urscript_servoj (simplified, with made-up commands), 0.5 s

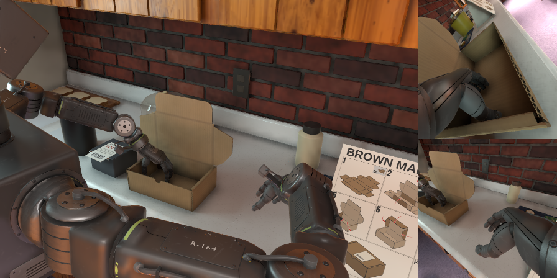R joints 82 72 -90 103 117 -41 8, 508 -227 1053, -20 55 -81, 94 34 0, 40, tips 13 13 104, 18 66 105, 3 66 106, -10 66 102, -23 68 92. L joints 84 53 -107 92 104 -34 -29, 541 192 922, 0 0 -100, -52 85 0, 60, tips 13 -3 104, 17 -75 106, 4 -76 106, -10 -76 102, -23 -77 91. Torso joints 781. Base. Camera -106 -611 1589, 67 59 -46, 66 -75 0
right: servoj([1.4361, 1.2574, -1.5688, 1.8064, 2.0407, -0.7143, 0.1422])
right: rq_move(130)
right: set_thumb([0.013, 0.013, 0.104])
right: set_index([0.018, 0.066, 0.105])
right: set_middle([0.003, 0.066, 0.106])
right: set_ring([-0.010, 0.066, 0.102])
right: set_little([-0.023, 0.068, 0.092])
left: servoj([1.4689, 0.9190, -1.8750, 1.6135, 1.8086, -0.5889, -0.5126])
left: rq_move(66)
left: set_thumb([0.013, -0.003, 0.104])
left: set_index([0.017, -0.075, 0.106])
left: set_middle([0.004, -0.076, 0.106])
left: set_ring([-0.010, -0.076, 0.102])
left: set_little([-0.023, -0.077, 0.091])
set_torso([0.781])
set_base([0.000, 0.000, 0.0000])

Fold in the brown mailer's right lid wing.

right: servoj([1.4358, 1.2591, -1.5687, 1.8081, 2.0410, -0.7138, 0.1416])
right: rq_move(127)
left: servoj([1.4549, 0.8406, -1.8546, 1.6077, 1.8005, -0.6026, -0.5154])
set_base([0.012, -0.001, 0.0648])
